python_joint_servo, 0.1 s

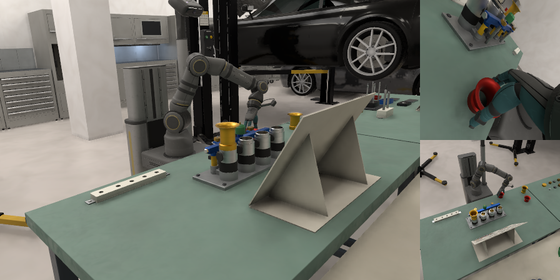R joints -26 17 33 105 -32 92 148, 311 214 34, 0 0 -100, 17 -98 0, 75, tips 12 -8 104, 17 87 105, 3 72 105. Torso joints 431. Base. Camera 1188 -921 419, -68 68 -28, 71 70 -4
arm.servo_j([-0.461, 0.292, 0.568, 1.837, -0.551, 1.602, 2.587])
arm.gripper.move(0.075)
arm.move_thumb(0.012, -0.008, 0.104)
arm.move_index(0.017, 0.087, 0.105)
arm.move_middle(0.003, 0.072, 0.105)
torso.move(0.431)
base.move(0.000, 0.000, 0.000)

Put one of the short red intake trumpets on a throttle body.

arm.gripper.move(0.072)
arm.move_middle(0.003, 0.067, 0.105)
